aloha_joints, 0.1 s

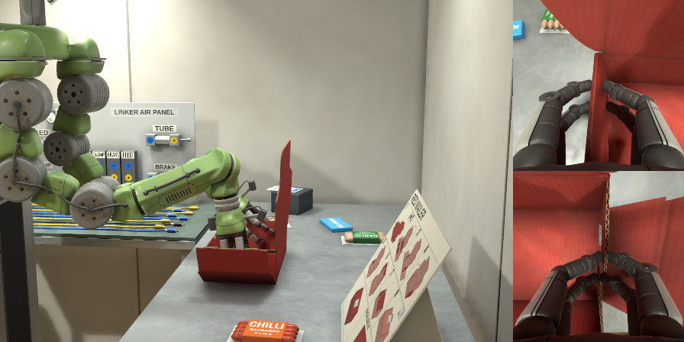R joints -12 -5 59 59 131 128 -123, 553 -110 35, 17 -1 -98, -4 -100 1, 0, tips 19 1 143, 18 15 145, -18 8 143, -18 -7 143. L joints -10 -22 47 85 153 73 -102, 604 134 51, 74 -2 -67, -3 -100 0, 9, tips 18 11 145, 18 -15 144, -18 -16 143, -18 20 144. Torso joints 675. Base. Camera 702 -1568 531, -7 98 -17, 100 7 -1
[-0.170, -0.383, 0.827, 1.476, 2.669, 1.281, -1.781, 0.08, 0.018, 0.011, 0.145, 0.018, -0.015, 0.144, -0.018, -0.016, 0.143, -0.018, 0.020, 0.144, -0.208, -0.094, 1.026, 1.024, 2.291, 2.237, -2.140, 0.00, 0.019, 0.001, 0.143, 0.018, 0.015, 0.145, -0.018, 0.008, 0.143, -0.018, -0.007, 0.143, 0.675, 0.000, 0.000, 0.000]

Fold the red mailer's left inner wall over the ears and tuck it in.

[-0.168, -0.379, 0.812, 1.467, 2.677, 1.257, -1.772, 0.00, 0.018, -0.004, 0.138, 0.017, -0.001, 0.139, -0.019, -0.006, 0.139, -0.019, 0.018, 0.144, -0.207, -0.092, 1.023, 1.022, 2.294, 2.236, -2.139, 0.00, 0.018, 0.009, 0.138, 0.018, 0.001, 0.140, -0.018, -0.002, 0.139, -0.018, 0.002, 0.139, 0.675, 0.000, 0.000, 0.000]
